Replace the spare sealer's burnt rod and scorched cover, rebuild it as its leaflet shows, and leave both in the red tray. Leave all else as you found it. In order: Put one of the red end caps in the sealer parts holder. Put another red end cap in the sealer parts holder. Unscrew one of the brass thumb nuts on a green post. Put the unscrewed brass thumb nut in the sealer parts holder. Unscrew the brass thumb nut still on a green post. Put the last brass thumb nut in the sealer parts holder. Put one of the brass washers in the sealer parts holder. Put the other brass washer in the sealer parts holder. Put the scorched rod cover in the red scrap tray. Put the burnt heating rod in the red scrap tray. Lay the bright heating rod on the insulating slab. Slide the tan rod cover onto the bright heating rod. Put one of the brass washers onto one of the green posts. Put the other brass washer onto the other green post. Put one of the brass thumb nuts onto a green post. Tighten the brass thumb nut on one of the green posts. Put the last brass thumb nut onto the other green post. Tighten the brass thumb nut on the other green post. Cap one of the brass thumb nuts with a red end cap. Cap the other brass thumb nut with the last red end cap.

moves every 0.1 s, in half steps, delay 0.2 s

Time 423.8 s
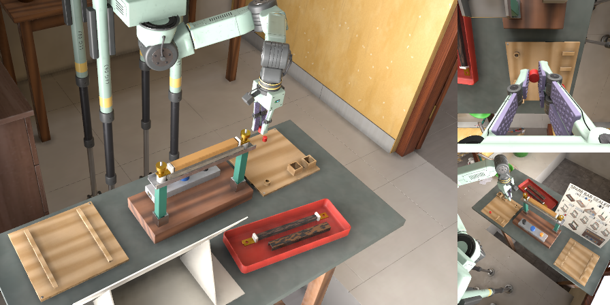C542 R550738549500600500443500582014e551694638

R465428436
R457442432
R461470444
R470494460
R485504479
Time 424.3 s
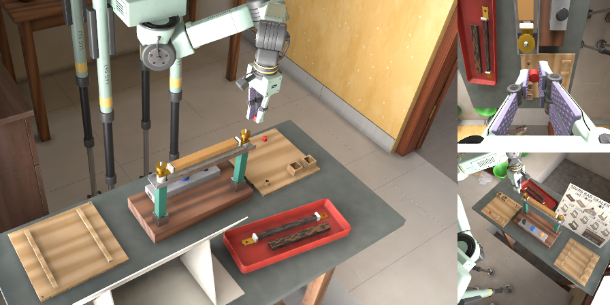C542 R542717533500600500443500582014e548682619

hold
R500500498
R500500500
hold
R498504498
R494506496
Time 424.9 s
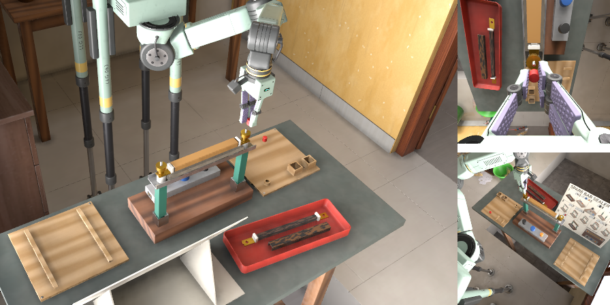C542 R538716527500600500443500582014e548681613

R492508494
R492508494
R494508496
R496508498
R498510498
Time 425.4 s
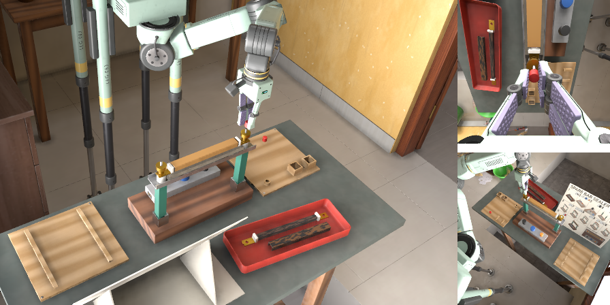C542 R536717526500600500443500582014e548681612

R500512500
R500512500
R500512500
R500512500
R500512500
